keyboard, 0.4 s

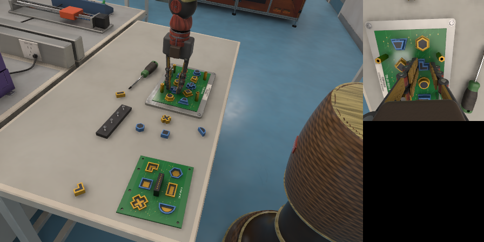R 28 493 770, 0 100 0, -97 0 25, 30. Camera 531, 7 65 76, 99 -11 0

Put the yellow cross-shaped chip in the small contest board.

> a3 r40 s25 z10
